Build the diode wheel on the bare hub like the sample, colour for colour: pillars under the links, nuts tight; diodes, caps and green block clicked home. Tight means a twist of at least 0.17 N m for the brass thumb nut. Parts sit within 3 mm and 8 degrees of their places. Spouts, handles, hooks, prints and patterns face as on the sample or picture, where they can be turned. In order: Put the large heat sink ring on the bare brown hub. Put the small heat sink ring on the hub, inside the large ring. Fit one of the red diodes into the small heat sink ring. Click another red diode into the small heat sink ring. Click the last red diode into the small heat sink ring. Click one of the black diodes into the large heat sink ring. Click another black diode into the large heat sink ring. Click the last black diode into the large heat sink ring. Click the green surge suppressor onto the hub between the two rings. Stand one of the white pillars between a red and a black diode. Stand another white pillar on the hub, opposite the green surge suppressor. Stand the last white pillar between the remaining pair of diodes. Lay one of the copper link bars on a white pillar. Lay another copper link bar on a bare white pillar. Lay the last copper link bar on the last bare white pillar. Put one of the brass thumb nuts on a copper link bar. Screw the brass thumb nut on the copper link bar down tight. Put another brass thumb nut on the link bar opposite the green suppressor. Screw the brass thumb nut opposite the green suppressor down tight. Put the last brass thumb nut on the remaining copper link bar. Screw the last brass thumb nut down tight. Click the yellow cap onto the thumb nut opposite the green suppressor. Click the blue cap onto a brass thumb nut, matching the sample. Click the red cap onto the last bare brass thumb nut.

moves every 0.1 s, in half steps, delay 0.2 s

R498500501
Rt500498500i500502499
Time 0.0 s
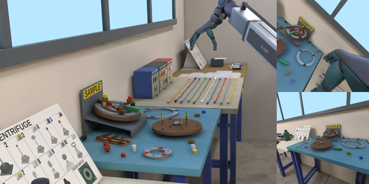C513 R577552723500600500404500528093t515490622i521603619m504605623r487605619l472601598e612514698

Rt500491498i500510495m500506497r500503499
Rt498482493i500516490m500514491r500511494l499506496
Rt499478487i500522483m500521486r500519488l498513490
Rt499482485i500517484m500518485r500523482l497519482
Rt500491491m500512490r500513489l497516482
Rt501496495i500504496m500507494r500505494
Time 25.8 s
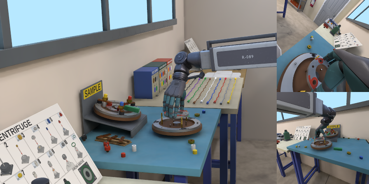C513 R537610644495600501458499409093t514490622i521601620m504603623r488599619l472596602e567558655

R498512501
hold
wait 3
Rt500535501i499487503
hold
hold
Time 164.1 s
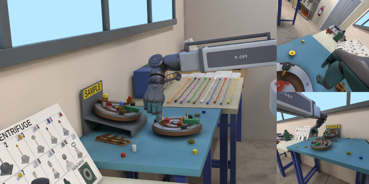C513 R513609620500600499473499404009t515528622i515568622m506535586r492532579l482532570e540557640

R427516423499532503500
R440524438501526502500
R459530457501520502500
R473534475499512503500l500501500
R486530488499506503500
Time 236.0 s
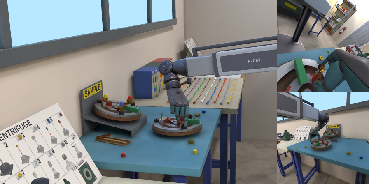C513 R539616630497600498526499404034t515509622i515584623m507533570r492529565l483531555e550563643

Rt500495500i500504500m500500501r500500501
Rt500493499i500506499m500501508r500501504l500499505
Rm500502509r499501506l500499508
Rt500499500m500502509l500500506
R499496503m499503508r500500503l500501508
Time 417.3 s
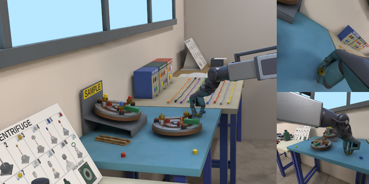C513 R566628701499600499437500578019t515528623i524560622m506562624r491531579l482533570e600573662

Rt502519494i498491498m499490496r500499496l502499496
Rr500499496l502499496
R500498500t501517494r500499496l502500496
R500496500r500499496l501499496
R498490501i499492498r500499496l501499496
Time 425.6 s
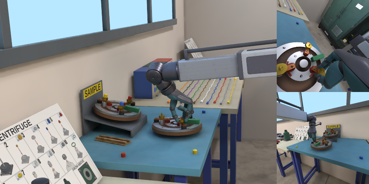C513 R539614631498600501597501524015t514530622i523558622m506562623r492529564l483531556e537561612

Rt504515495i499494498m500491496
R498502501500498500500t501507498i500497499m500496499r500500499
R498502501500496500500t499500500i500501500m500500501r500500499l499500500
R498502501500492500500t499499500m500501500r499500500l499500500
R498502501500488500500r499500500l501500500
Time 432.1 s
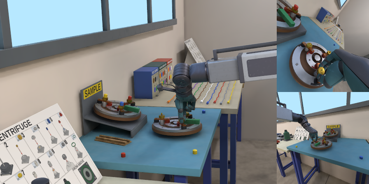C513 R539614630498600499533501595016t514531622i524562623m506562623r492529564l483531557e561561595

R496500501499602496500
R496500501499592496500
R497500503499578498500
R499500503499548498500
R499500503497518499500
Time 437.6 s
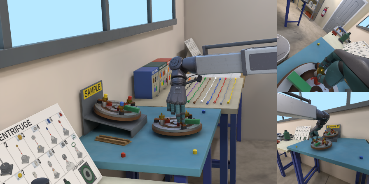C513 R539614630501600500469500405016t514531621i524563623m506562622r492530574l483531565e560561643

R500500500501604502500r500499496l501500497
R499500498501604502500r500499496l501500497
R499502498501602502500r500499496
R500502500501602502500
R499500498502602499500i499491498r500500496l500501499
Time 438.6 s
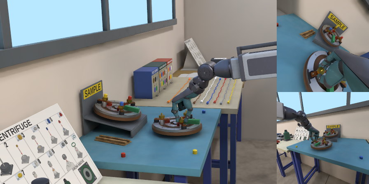C513 R539614630500600498422501563016t513532622i524562623m506562622r492528565l483531557e585560607

R496500499504604499500t506518494r500501498
R496500501501604497500
R496500501501604497500
R496500501501604497500
R496500501499602498500
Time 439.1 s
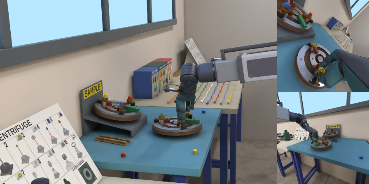C513 R539614630499600499507501600016t513531622i524562623m506562622r492529565l483531557e567561595

R496500501499602498500
R496500501499604496500
R496500501499596496500t507518493r500500498
R497500503499584498500
R497500503499558498500
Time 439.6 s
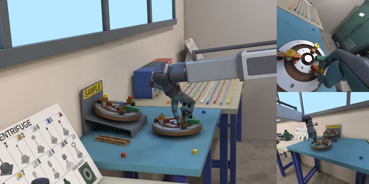C513 R539614630499600500586501551016t513532622i524563623m506562622r492529565l483531557e543561603

R497500503497526499500
R499500503497506499500
hold
Rt506517494
Rt503508498i499496499m500497499r500500499l501500500
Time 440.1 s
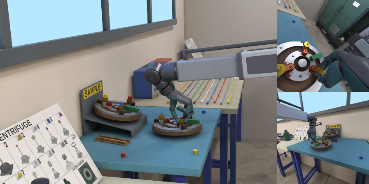C513 R539614630499600500598501518016t514532622i524563623m506562622r492529564l483531557e536562612

R499500503500496500500t499500500i500501500m500501500r500500501l501500500
R499500503500492500500t500499500r499500500l500500501
R499500503499486498500m500501500r500500499l500500501
R499500503499474498500t501500500i500501500m500501500r500500499
R499500503500460500500t501499500m500502500
R498500501500438500500t501495500i500505500m500505500r500500501l500500501
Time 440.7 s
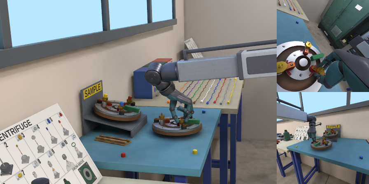C513 R539614630500600499597500524019t513530622i524565623m506564622r492529565l483531557e536562611

R498500501500414500500m500506500r499501507l500500506
R500500500501400502500t501497500i500503500r499501506l500500505
R502500499501396502500m500501500l500501509
R500500500502396499500t500501500m500499500r500501503l500501505
R500500500502394499500r500501503
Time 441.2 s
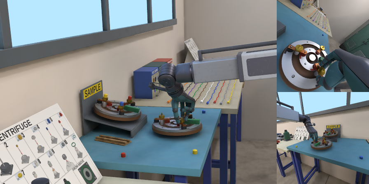C513 R539614630500600499555501584030t515525622i524569623m506571623r492530571l483531562e548561599

R500500500501394502500r500501503l500501502
R500500500499394503500r500501503l500501502
R501500502499396503500l500501502
R501500502501400502500r500500502l500501504
R501500502501402502500
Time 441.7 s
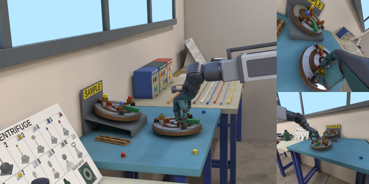C513 R539614630501600499459502591027t516528622i524569623m506569622r492531576l482532567e573560596

R501500502499404503500l500500502
R499502503499402503500m500501501l500500501
R499500503499400503500
R499500503496396501500
R498500501496394501500
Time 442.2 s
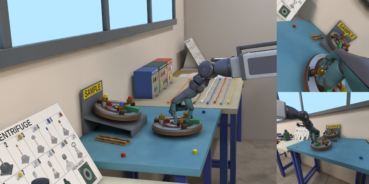C513 R539614630501600501402501522028t515526622i524569623m506569623r492531578l482532570e587560611

R496498501496394501500
R496498501498394501500
R499500503497394499500
R499500503497394499500
R498500501497396499500
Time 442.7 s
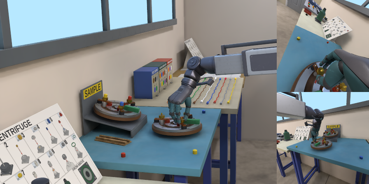C513 R539614630499600502429501430028t515526622i524569623m506569623r492531578l482532570e577561634

R498500501497396497500
R498500501499400496500
R498498501499410498500
R497500499497432499500i500499500
R498500501499464496500t498499500
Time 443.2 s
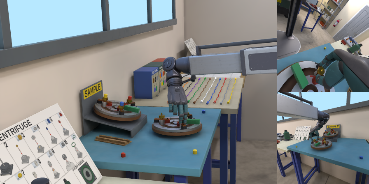C513 R539614630499600501516501401028t518527622i524570623m506569623r492531578l482532570e554561643

hold
hold
R498500501500502500500t499499500i500498500m500498500
R498500501500504500500t500503500i500495500m500495500
R499500503498506501500t500504501i500494500m500494500
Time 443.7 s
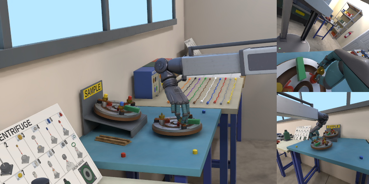C513 R539614630500600500539500408026t515527622i524569623m506569623r492531578l482532570e545561640

R499500503498508501500t500504500i500493499m500494499
R500500500500512500500t500505500i500498500m500494500
R500502500500520500500t500502499i499498499m500499499
R498502501500538500500t501509497i499495499m500497498r500500498l501500499
R498502501500556500500t502514495i498492498m500494497r500499496l501499496
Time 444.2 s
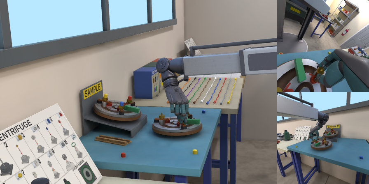C513 R539614630499600500530500405018t515530623i525564623m506562624r492531578l482532570e547561641

R501500502500578500500t503514495l502499496
R501500502500594500500t503515494i498491498m499493497r500499496l502499496
R500502500500600500500t504517494i499490498m499492497r500499496l501499496
R500502500501602502500r500499496l501499496
R500500500501602502500t504518494r500499496l501499496
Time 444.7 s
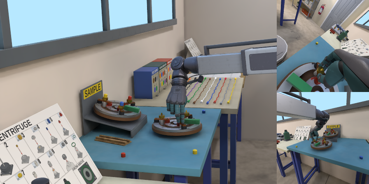C513 R539614630500600500464500407016t514532621i524564623m506562622r492530574l483531565e562561643

R499502498501602502500i498491498r500499496l501500496
R499502498501604502500r500499496
R499500498500604500500m500494498r500499496
R499502498502602499500r500500496l500500498
R499502498503602501500
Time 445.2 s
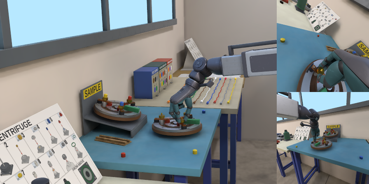C513 R539614630500600499402500478015t513531622i524562623m506561622r492528568l484530559e583561627

R499502498503600501500
R497502497502598499500t506518493r500500497l500501500
R497502497502600499500
R497502499502602499500
R496502499502602499500
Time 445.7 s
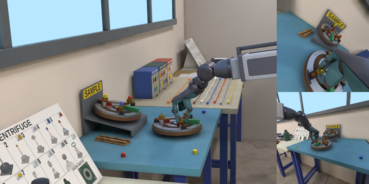C513 R539614630500600498425501567015t513531622i524562623m506561623r492528565l483531557e585560606

R496500499503602497500
R496500499501604497500
R494502502501604497500t507519493m500493497
R494500502501604497500
R494500502499604498500
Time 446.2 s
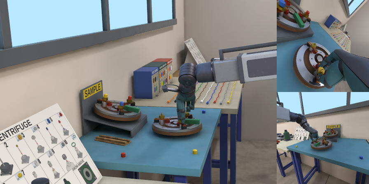C513 R539614630499600499513501599015t513531622i524562623m506561623r492528564l483531556e566561595

R494502502499602498500
R494500502499600496500
R494500502499594496500
R495500504499580498500
R497500503497548499500
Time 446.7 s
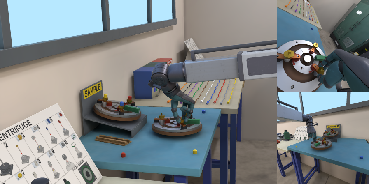C513 R539614630499600500589501546015t514532622i524563623m506562623r492528564l483531556e542561603

Rt507518493i498490497
hold
hold
R497500505500498500500t505514495i499491498m499494497
R497500505500494500500t502505498i500496499m500498499
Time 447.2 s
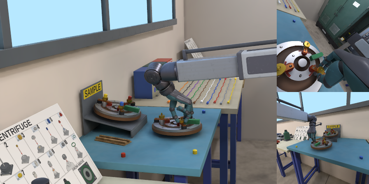C513 R539614630499600499598501518016t515532622i524564623m506562623r492528564l483531556e536562612

R497500505500490500500t499500500i500500501m500501500r500500499
R497500505499484498500t500499500r500500501
R497500503499468498500i500501500m500501500r499500500
R499500503500452500500t501499500m500501500r500500499
R501500502501428502500t500497500i500502500m501502500r500500499
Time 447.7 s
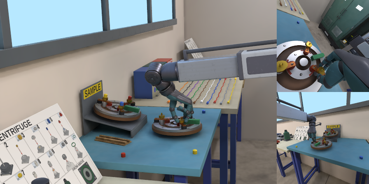C513 R539614630500600499596500528019t514530622i524565623m506564623r493528565l483531557e536562611

R498500501500406500500t500495500i500504500m501505500r500500503l500500502
R500500500502396499500i500503500m501505500r500500505l500500508
R500500500503396501500t500498500m500503500r499502508l500500505
R500500500501394502500r499501506l499501508
R500500500500394500500
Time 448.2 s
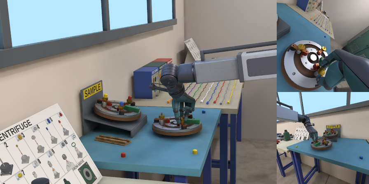C513 R539614630500600499548501588028t515526622i524569624m507569623r492528569l483531561e550561598

R500500500500396500500t500501500r500501503
R500500500501396502500i500500499r500501503l500501502
R503502501501396502500l500501502
R501502502499400503500r500501502l500500504
R501500502499402503500t499498501
